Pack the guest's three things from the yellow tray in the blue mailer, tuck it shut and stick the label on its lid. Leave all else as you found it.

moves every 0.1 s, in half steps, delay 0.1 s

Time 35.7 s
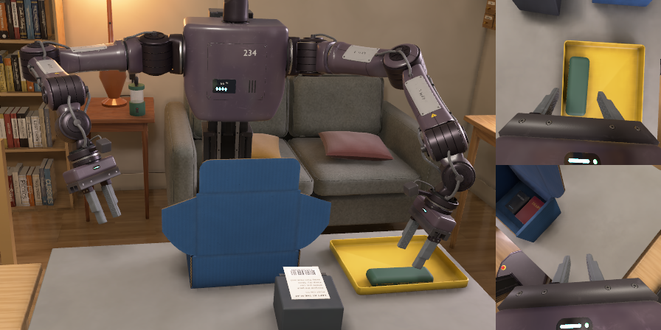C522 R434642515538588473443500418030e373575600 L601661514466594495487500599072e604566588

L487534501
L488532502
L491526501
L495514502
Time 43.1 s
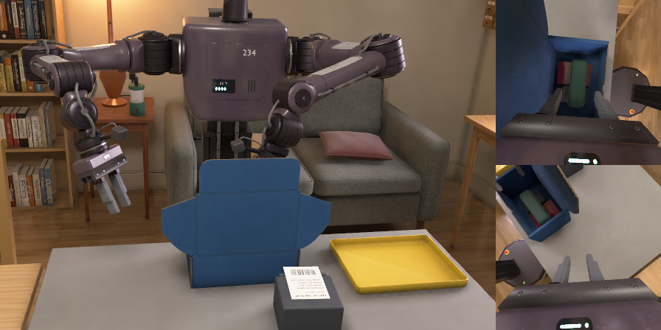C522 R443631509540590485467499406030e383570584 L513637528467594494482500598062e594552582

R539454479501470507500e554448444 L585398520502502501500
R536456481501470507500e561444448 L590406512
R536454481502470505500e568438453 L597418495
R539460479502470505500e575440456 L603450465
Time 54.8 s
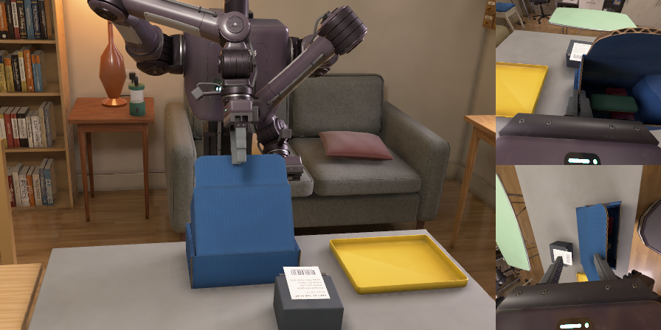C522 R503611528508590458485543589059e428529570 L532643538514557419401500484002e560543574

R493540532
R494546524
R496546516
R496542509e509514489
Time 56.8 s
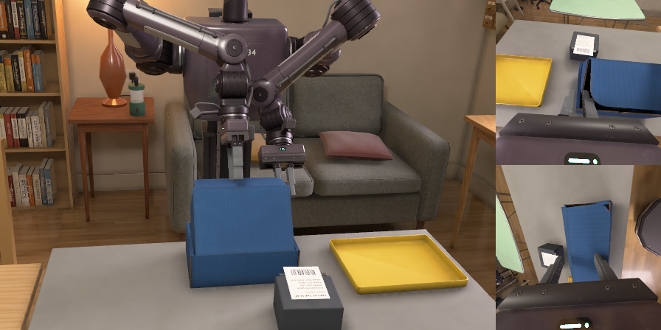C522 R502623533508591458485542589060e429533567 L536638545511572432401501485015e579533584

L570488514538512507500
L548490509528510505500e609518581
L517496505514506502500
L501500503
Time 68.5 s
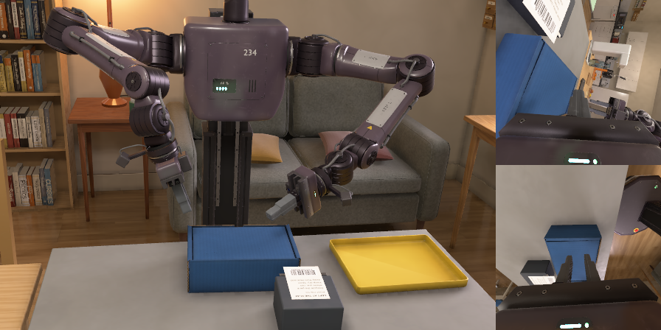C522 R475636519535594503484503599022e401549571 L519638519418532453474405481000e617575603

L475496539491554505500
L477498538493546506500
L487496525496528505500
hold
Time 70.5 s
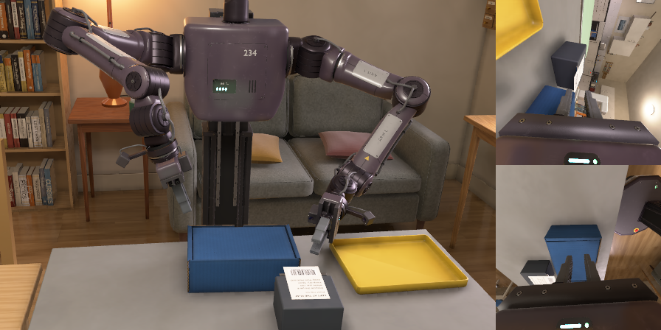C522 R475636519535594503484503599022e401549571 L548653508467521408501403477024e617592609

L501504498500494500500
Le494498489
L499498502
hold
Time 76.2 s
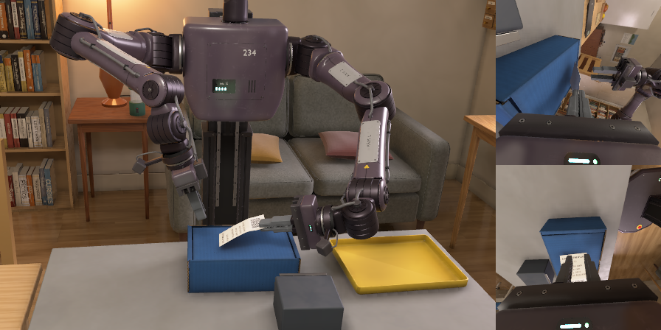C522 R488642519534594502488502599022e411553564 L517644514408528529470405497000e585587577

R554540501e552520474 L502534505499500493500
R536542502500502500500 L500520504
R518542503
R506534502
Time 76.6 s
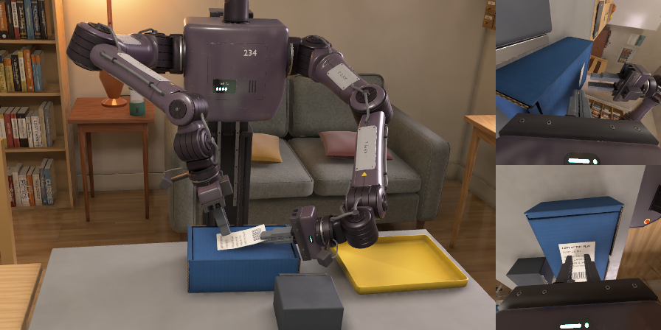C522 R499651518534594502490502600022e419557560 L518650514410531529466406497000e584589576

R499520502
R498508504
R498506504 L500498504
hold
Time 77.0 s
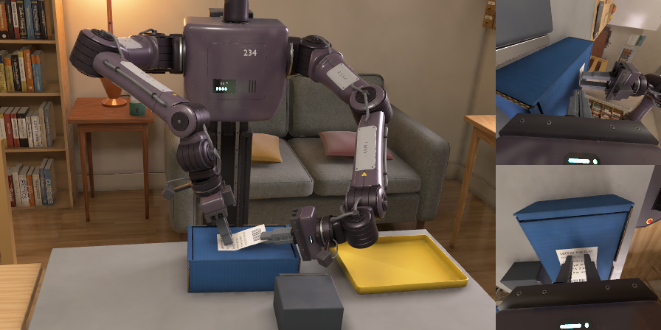C522 R499654518534594501490503600022e419559559 L518650514410531529466406497000e584589576

hold
L498498504501500498514
hold
hold
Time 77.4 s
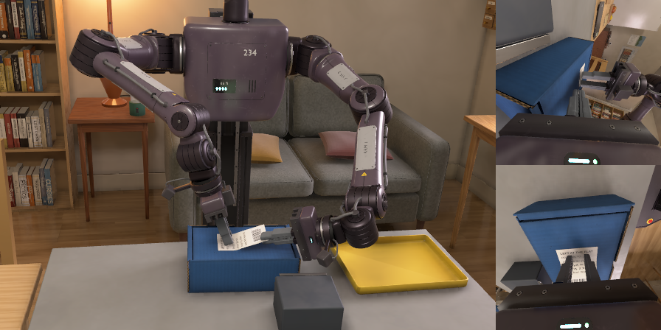C522 R499654518534594501490503600022e419559559 L518650514410532529466406497000e584588576

hold
hold
L501498503
hold
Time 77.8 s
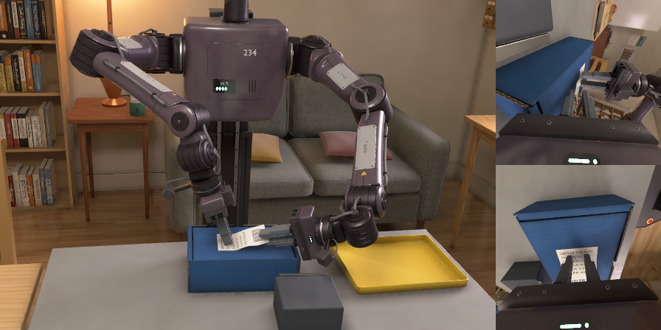C522 R499654518534594501490503600022e419559559 L518650514410532529466406497014e584588576

hold
hold
L528496505500498485500
L552494511500494470500
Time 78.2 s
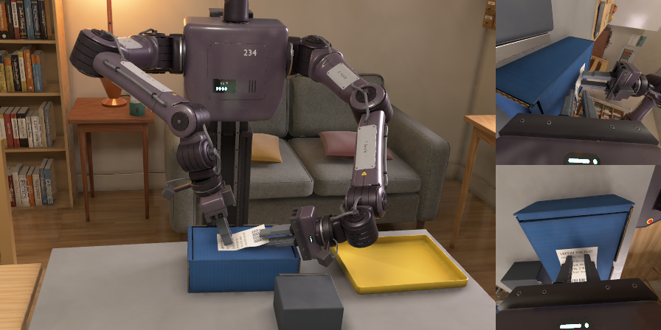C522 R499654518534594501490503600022e419559559 L518650514410533529464407497014e586586576

L549494516492484466500
L529500523485474470500
L521502526480466470500
L521504528478464469500e553420550
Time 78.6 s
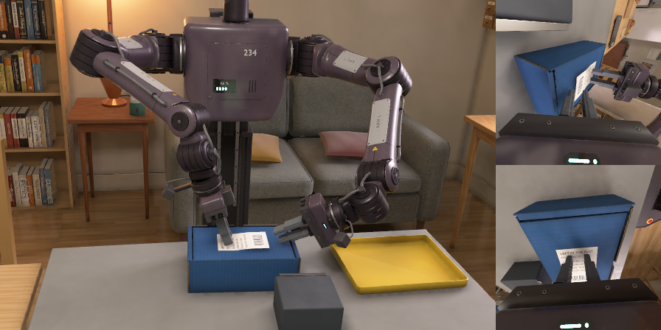C522 R499654518534594501490503600022e419559559 L527650518418556512444417496014e597563582

L514510523484472476500e541460541
L505518513492488488500e514498513
L501518503e501512498
hold
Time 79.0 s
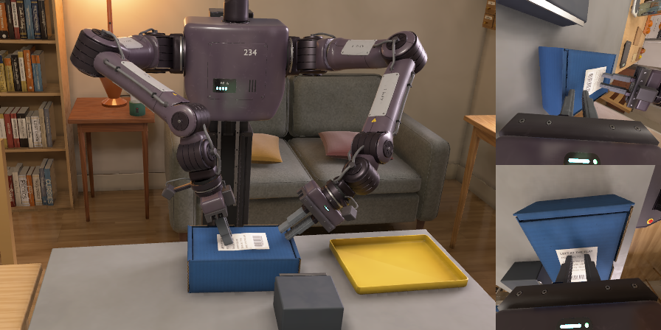C522 R499654518534594501490503600022e419559559 L530652522426567493434426494013e603558588

hold
R513504505
R527502507
R540502508
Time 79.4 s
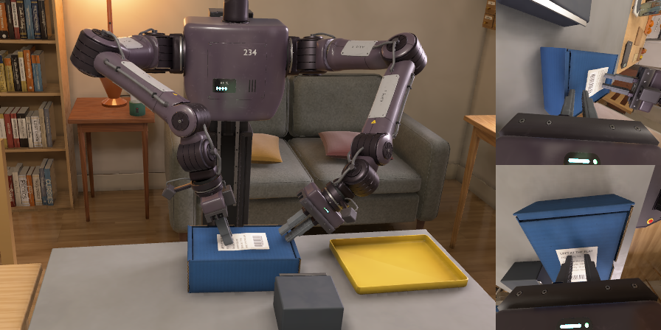C522 R501654518534594501491503600022e421559559 L530652522426567493433426494013e603558588

R547502507
R550504506
R547502507
R546502509
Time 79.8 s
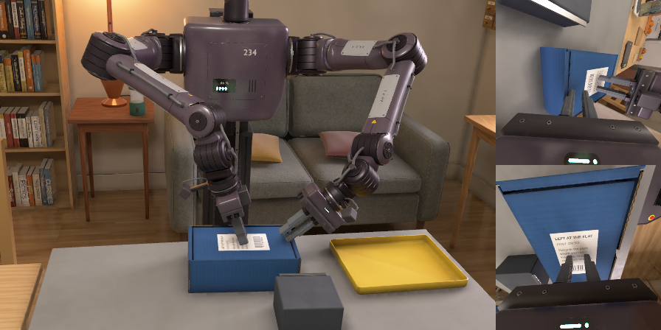C522 R510654519533594501490502600022e429561557 L530652521426567493433426494013e603558588

R545502506e542504494
R546502504e544506494
R545504506e541508496
R526502505
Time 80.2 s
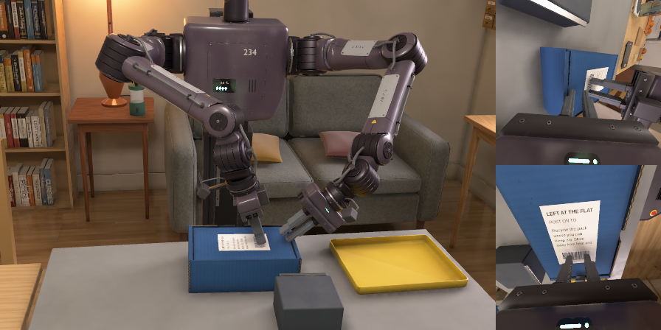C522 R520654520533594501490502600022e437561556 L531652521426567493433426494013e603558588

R510502502
hold
hold
R492466503500500500538 L497472503500500500540e506496507
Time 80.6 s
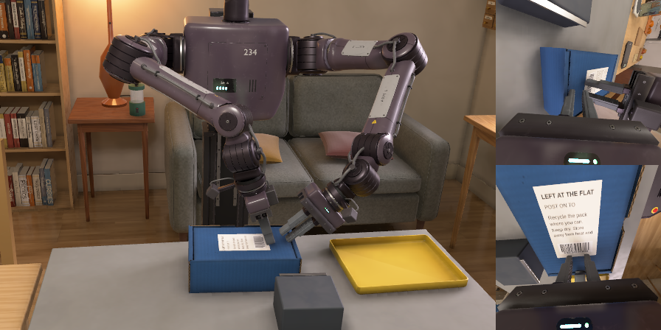C522 R523654520533594501490502600022e438561555 L531652521426567493433426494013e603558588

R482430506 L502442505500500500540e522490525
R450416511 L522422514500500500540e537490541
R417426522 L544422525500500500540e547494554
R399436523 L557430530500500500540e547500559
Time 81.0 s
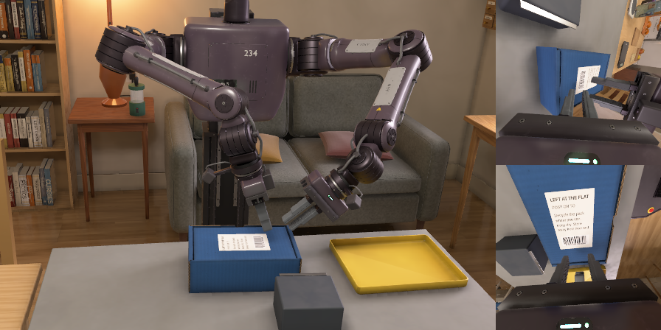C522 R516641522533594501491502600050e426552559 L535640523426567493433426493022e611556598

R396446521 L564442533500502500531e541508556
R405456519 L562452528e534510549
R422464515 L553460524e522512535
R448476511 L534472517
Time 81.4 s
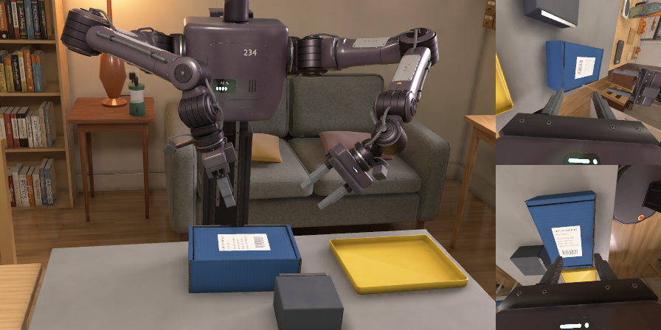C522 R495630526534594501491503600060e408547567 L548628529426567492433426494060e620558610

R471486507 L518486510
R487496505500500500500
R495500502
L499498502
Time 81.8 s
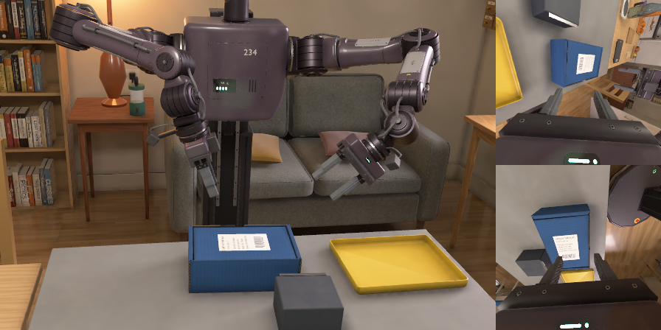C522 R489627528534594501491503600060e405547569 L552626531426567493433426494060e620557612

hold
hold
hold
hold
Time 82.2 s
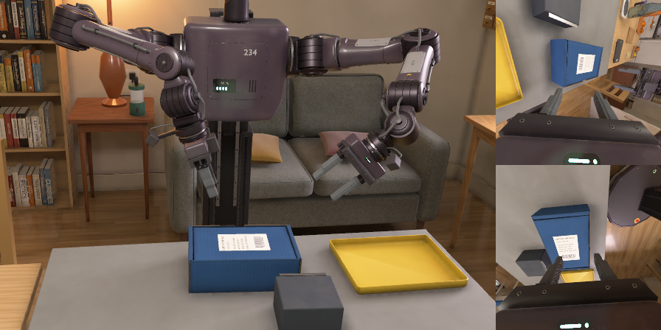C522 R489627527534594501491503600060e405547569 L552625531426567493433426494060e620557612

hold
hold
hold
hold
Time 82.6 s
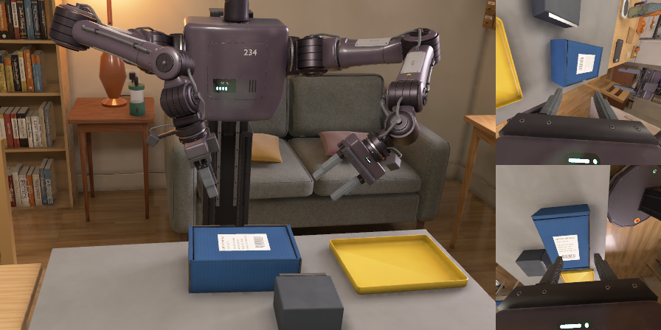C522 R489628527534594501491503600060e405547569 L552625531426567493433426494060e620557612

done
